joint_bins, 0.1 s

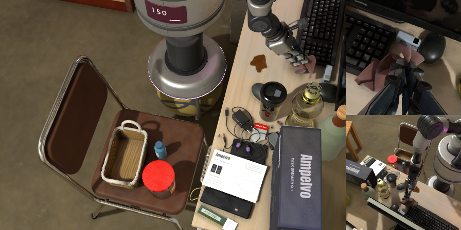R joints -59 56 120 137 32 5, 200 468 849, -8 57 -82, 99 15 0, 4. Torso joints 128. Camera 1095 390 2167, -40 -19 -90, -27 96 -8

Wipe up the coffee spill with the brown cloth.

129 129 141 142 140 116 0 128
